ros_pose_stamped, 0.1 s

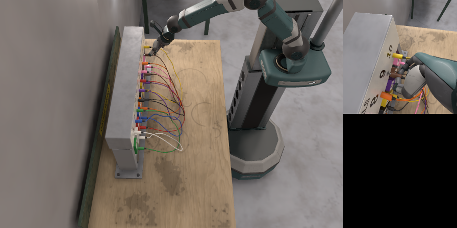R -35 -677 258, 46 -63 -62, -75 10 -66, 2, tips 17 33 107, 18 56 109, 6 45 63. Base. Camera 1010 -610 1340, -54 2 -84, 4 100 0
pose: {position: {x: -0.0349, y: -0.6768, z: 0.2579}, orientation: {x: -0.511, y: 0.742, z: -0.434, w: 0.013}}
gripper: {position: 0.0024}
thumb: {thumb_x: 0.0172, thumb_y: 0.0333, thumb_z: 0.1071}
index: {index_x: 0.0184, index_y: 0.0563, index_z: 0.1087}
middle: {middle_x: 0.0060, middle_y: 0.0451, middle_z: 0.0628}
base: {forward: 0.0000, left: 0.0000, turn_left: 0.000}

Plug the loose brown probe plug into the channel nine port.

pose: {position: {x: -0.0350, y: -0.6808, z: 0.2580}, orientation: {x: -0.511, y: 0.742, z: -0.434, w: 0.014}}
gripper: {position: 0.0000}
thumb: {thumb_x: 0.0182, thumb_y: 0.0408, thumb_z: 0.1031}
index: {index_x: 0.0204, index_y: 0.0491, index_z: 0.1048}
middle: {middle_x: 0.0060, middle_y: 0.0452, middle_z: 0.0628}
